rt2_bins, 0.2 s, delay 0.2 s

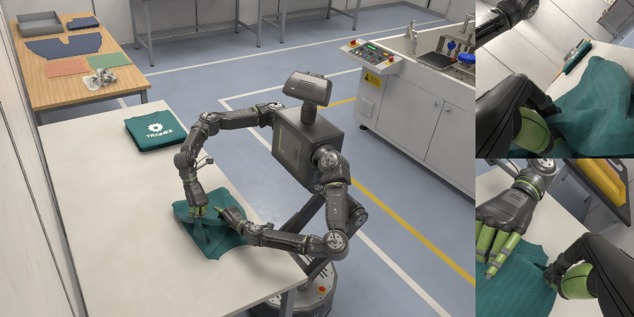R 537 60 146, 1 -4 -100, -7 100 -4, 0, tips 16 45 124, 22 50 126, 7 52 127, -13 47 121, -28 49 109. L 426 53 59, 22 -62 -75, 5 78 -63, 0, tips 16 -30 123, 21 -44 123, 5 -44 123, -12 -47 122, -28 -103 103. Base. Camera 984 1186 1274, -39 -72 -58, -89 46 2

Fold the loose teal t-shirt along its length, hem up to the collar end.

0 128 126 130 127 129 128 255 128 128 128 128 128 128 128 128 128 128 128 128 128 128 128 124 126 142 135 137 127 255 128 128 128 128 128 128 128 128 128 128 128 128 128 128 128 128 128 128
